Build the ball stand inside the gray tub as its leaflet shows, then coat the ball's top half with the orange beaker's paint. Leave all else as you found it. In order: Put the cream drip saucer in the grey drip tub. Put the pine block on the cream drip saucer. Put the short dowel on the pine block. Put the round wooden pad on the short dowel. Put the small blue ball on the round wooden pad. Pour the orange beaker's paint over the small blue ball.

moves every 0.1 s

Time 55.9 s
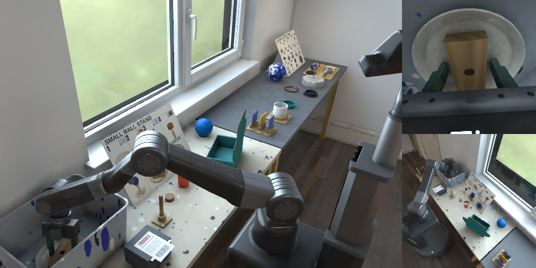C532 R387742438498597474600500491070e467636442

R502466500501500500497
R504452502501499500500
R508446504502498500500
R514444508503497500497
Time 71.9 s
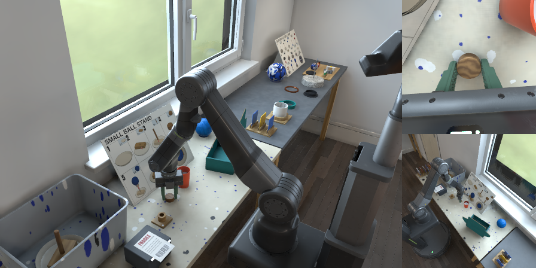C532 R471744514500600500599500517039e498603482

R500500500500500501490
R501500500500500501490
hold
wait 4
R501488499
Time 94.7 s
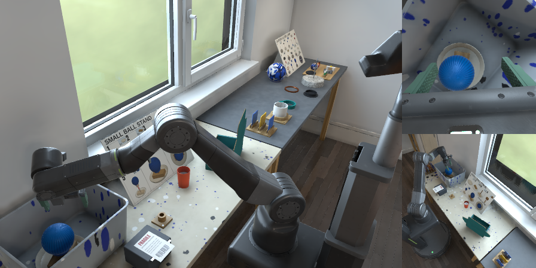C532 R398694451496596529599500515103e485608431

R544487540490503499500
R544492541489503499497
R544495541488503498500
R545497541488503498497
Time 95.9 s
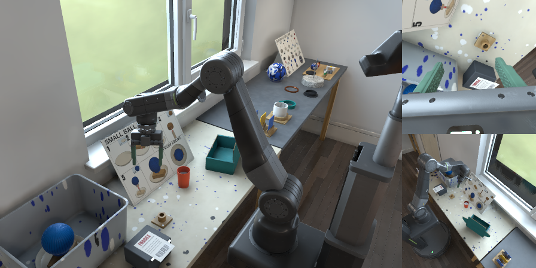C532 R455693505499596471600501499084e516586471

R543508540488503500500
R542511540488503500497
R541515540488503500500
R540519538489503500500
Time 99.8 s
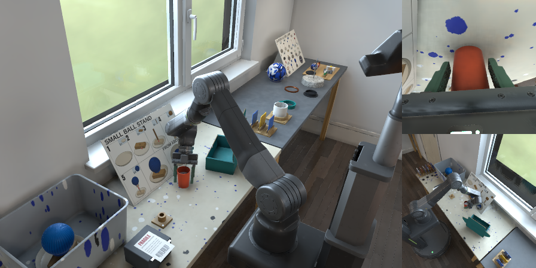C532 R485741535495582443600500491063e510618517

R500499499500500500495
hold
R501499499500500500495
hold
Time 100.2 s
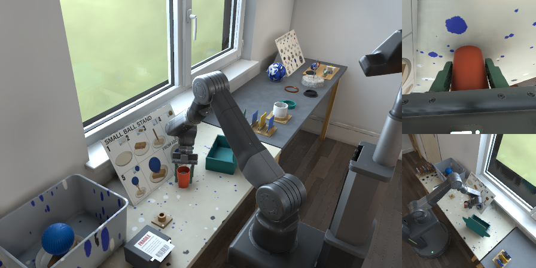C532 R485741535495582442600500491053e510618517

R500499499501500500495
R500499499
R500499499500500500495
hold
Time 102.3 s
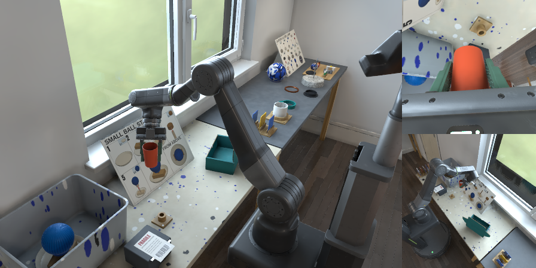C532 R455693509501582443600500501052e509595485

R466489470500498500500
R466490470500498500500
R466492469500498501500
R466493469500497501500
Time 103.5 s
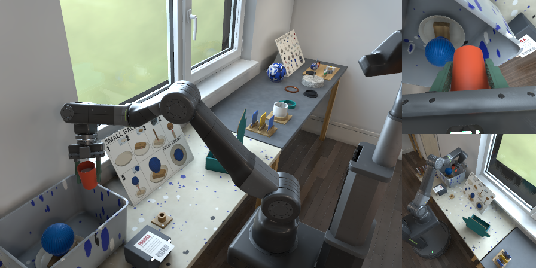C532 R406687468507589454599499513053e487607463

R472503479517499503500
R473505481517498503500
R474508482517498503500
R475511482517499503500
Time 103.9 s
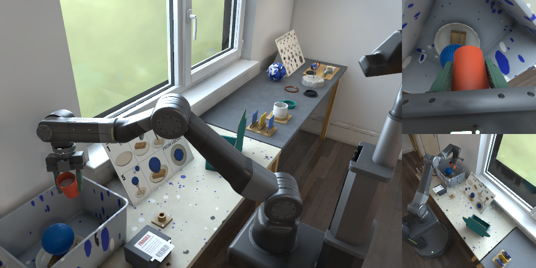C532 R394690459504598479599500515053e481612451

R476516484517499503500
R479521486516499503500
R486524491512499503500
R493522496508499502500
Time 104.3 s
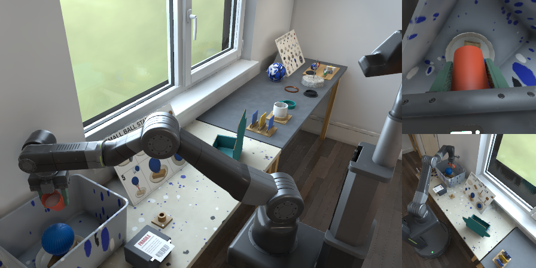C532 R384699453500600502599500517053e475621441

R499512500504499501500
hold
R502498500
hold
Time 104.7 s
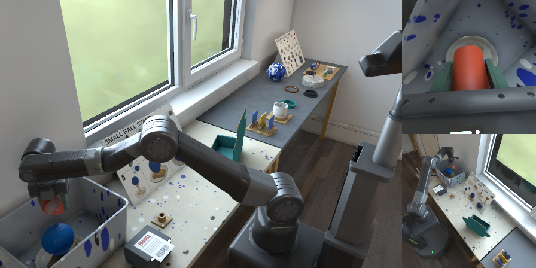C532 R384703453499600506598500518053e474622440

hold
hold
R502499501
R503499502
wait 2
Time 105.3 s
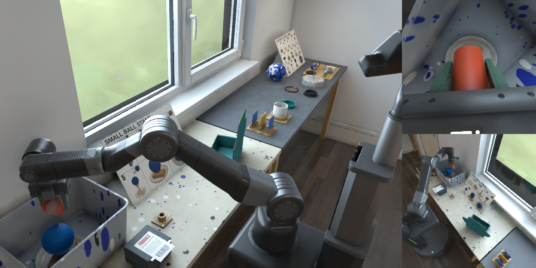C532 R384703453499600506598500518053e474622440

hold
R500501501507500502500
R499505502513500503500
R499506501515500503500
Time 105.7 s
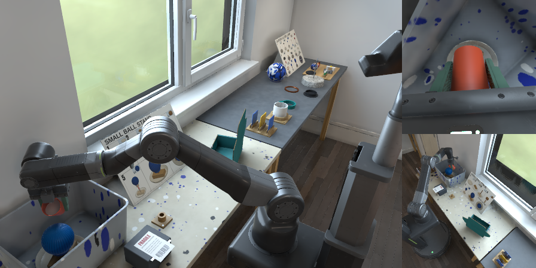C532 R384704453498599512598500518053e474622437

R499506502514500502500
R501501499511500502500
R503497497507500502500
R506495497504500501500
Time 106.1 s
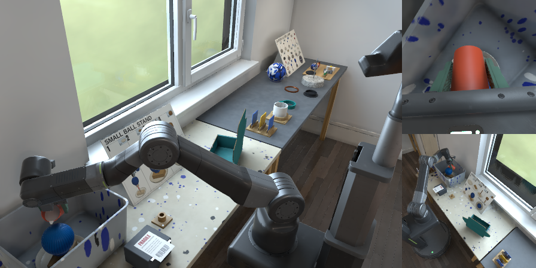C532 R383705453494595531598500518053e475622433

R508496499503500500500
R509497501503500501500
R509498504504500501500
R508498507504500500500
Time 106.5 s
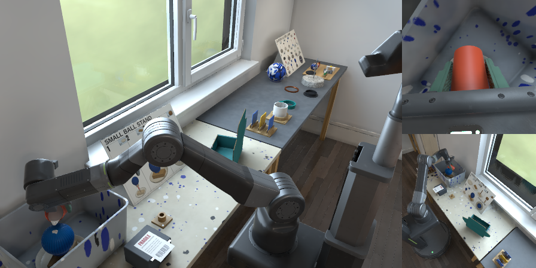C532 R386705453493593536598500518053e477619432

R504497509503500500500
R500497510503500501500
R498497510503500501500
R495496508503500501500
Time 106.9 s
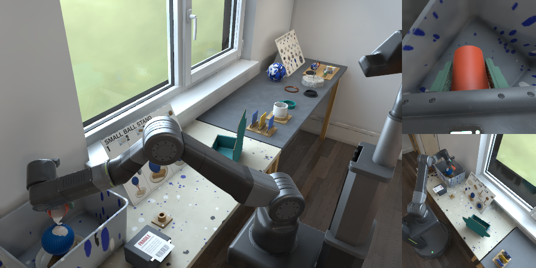C532 R386704457493591541598500518052e477619432

R493496505503500501500
R492497502504500501500
R492497500504500501500
R493497497503500501500
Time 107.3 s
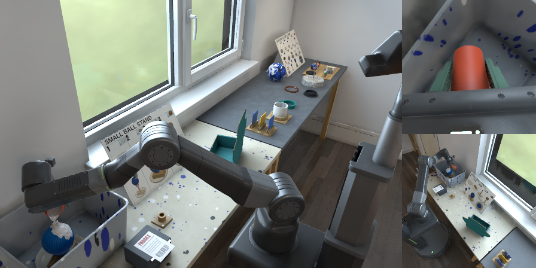C532 R383703459492589545598500518052e475623432

R495496494503500501500
R497497491503500501500
R499497491503500500500
R502496492503500500500
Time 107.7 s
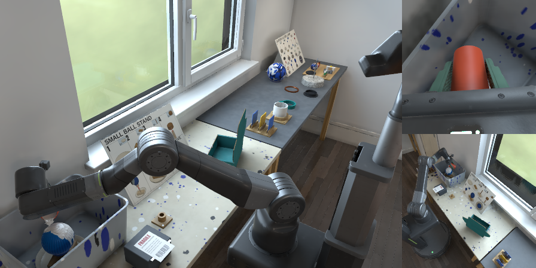C532 R380702455491586550598500518052e474625429

R505496492503500501500
R509497493503500501500
R510497496503500501500
R510497500503500501500
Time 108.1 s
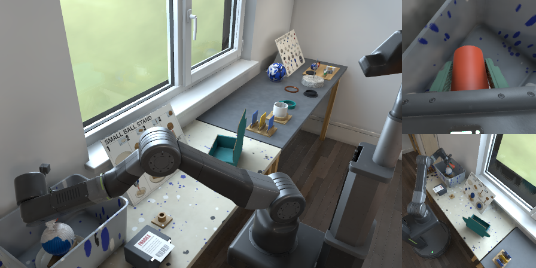C532 R383702452490584553598500518052e476623426

R511497502503500500500
R510496504503500500500
R508496506503500501500
R505498509503500501500
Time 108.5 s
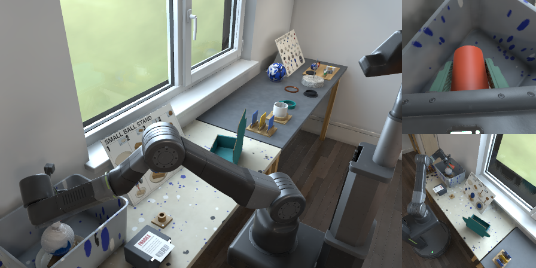C532 R387701454490581558598500518052e478619426

R503497510503500500500
R500497510502501500500
R497496509503501501500
R494497507503500501500
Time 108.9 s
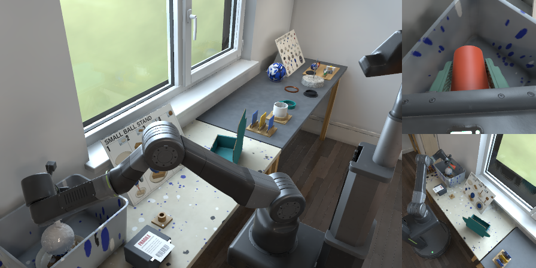C532 R386700458490579561599500517052e477620428

R492497504503500501500
R492497501503500501500
R492497497503499501500
R494497494503500501505
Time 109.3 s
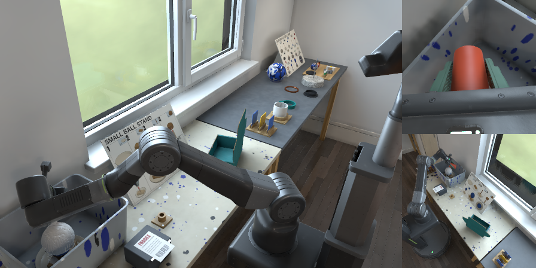C532 R383699459489576564599500517052e475624427

R495497493503500500500
R498497491503500500500
R501497491503500501500
R505497492503500501500
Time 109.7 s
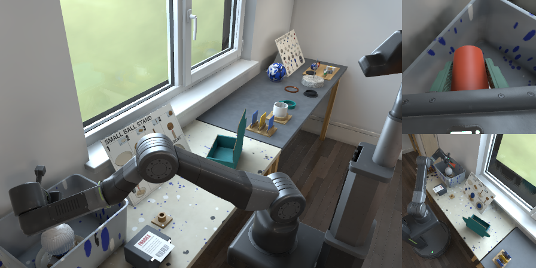C532 R380698455488572568599500517052e474627424

R508497495502500501500
R509498498
R509498501
R506498504
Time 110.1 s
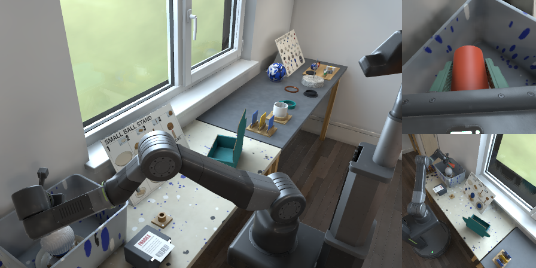C532 R384698454488571569599500517052e476624423

R504499505
hold
R502499501
hold
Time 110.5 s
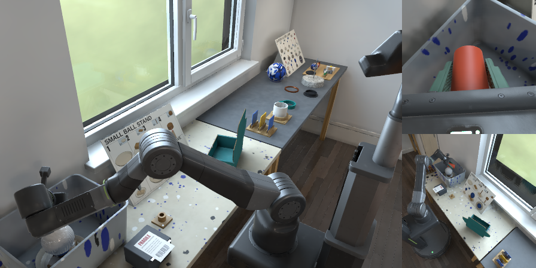C532 R384698455488571569599500517052e476623424

hold
hold
hold
hold
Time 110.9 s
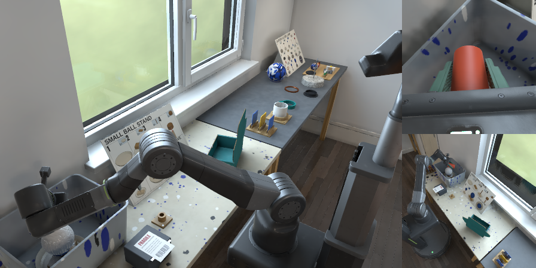C532 R384698455488571569599500517052e476623424

R501505501491500498500
R501511501481500496500
R501512501477500496500
R501511499476500496500
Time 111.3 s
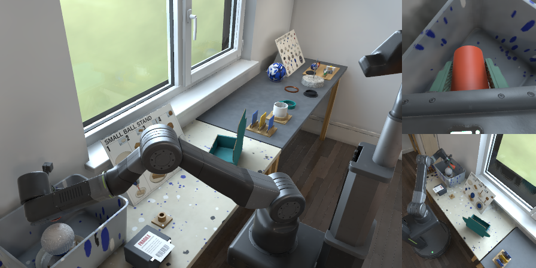C532 R384702455491585551599500517052e476622428

R501505499476500496500
R502498499477500496500
R502487498477500497500
R501478497477500497500
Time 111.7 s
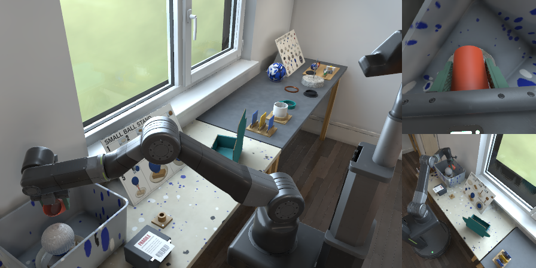C532 R384702454497598518599500517052e476620437

R501470497477500496500
R502469496476500495500
R503477495476500496500
R503487495478500496500
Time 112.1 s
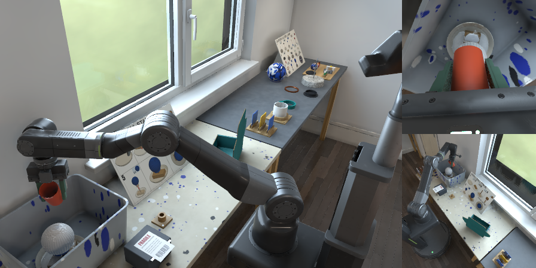C532 R384691453502599487598500517052e474621447

R502494497487500497500
R501498499496500499500
hold
hold
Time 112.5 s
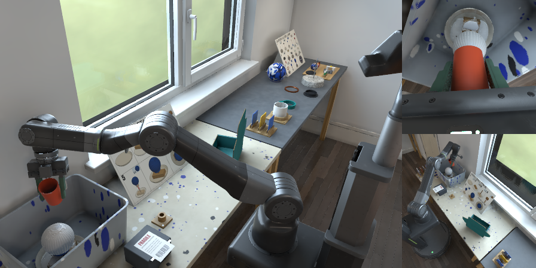C532 R384689451505596471598500518052e473624450

hold
hold
R502500501
hold
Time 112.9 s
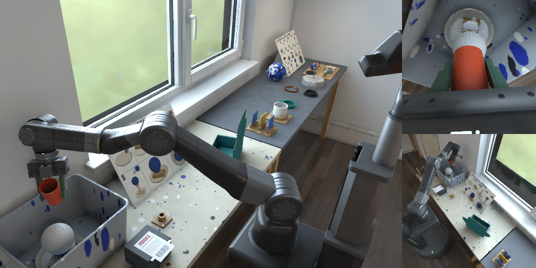C532 R384689452505596472598500517052e473624450

hold
hold
hold
hold
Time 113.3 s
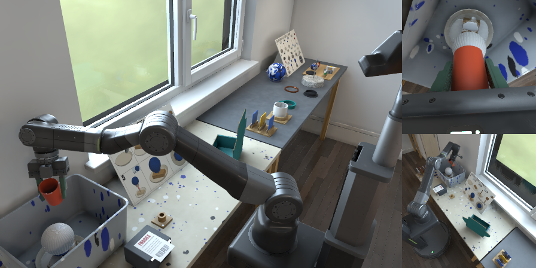C532 R385689452505596472598500517052e473624450

hold
hold
R509488506496501500500
R519478513493501499500
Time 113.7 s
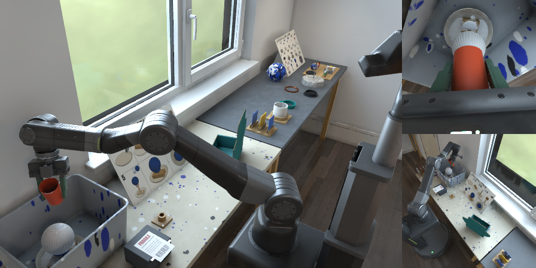C532 R386688452505595470599500517052e474622451

R531478523489501498500
R538486528487502498500
R541492531486502498500
R542496531487502498500
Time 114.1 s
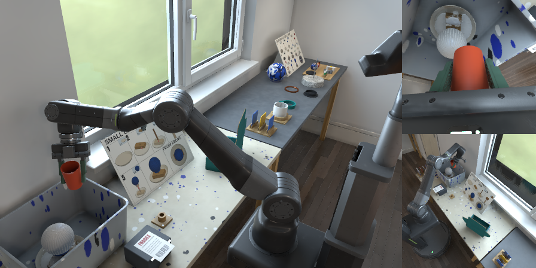C532 R401681464506588453599501514052e484610461

R541499531490502498500
R541500532494502499500
R542501533497502499500
R542502534499503499500
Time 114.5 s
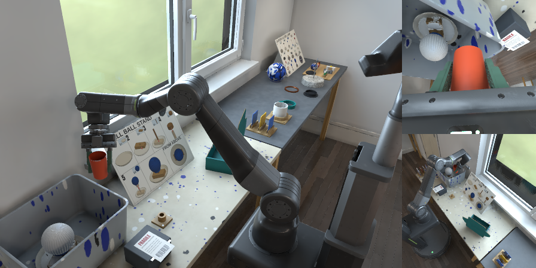C532 R419682478506582443599500510052e494602471

R540503534500503500500
R540504534501502500500
R541506534501502500500
R540507534500503500500
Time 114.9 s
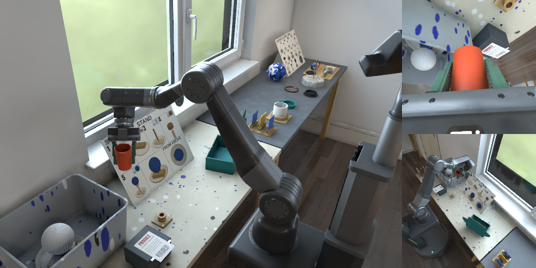C532 R436684493503582443600501506052e504596477

R540509533500503499500
R540511533500503499500
R539512532500503500500
R538514532501503500500
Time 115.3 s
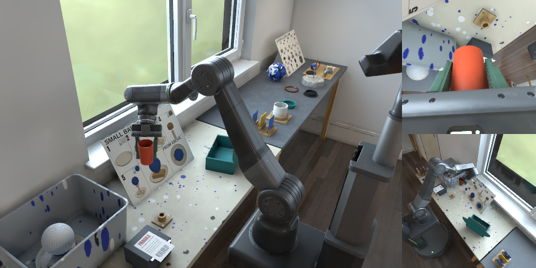C532 R453689508500582442600501501052e511594485

R538517531501502500500
R537521531500502500500
R535525529500503499500
R533528528
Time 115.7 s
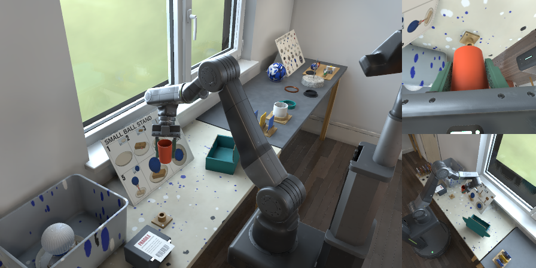C532 R469698522498582442600500497052e515596494

R531532525501502500500
R528536522501503500500
R523541518
R518546515500502500500
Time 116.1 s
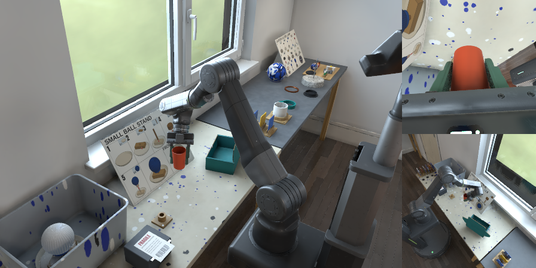C532 R482715532496582443600500494052e516603505

R512548510
R507546505501502500500
R503536502501501500500
R501526500
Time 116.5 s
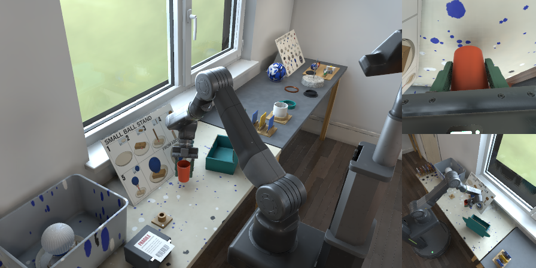C532 R485734536495582443600500491052e512614515

R500518499
R500514499
R500507499
R500502499
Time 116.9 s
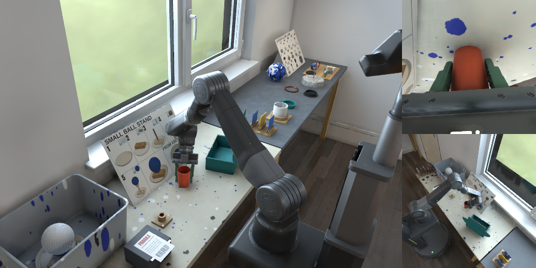C532 R485741536495582443600500491052e510618517

hold
hold
R500500499500500500526
hold
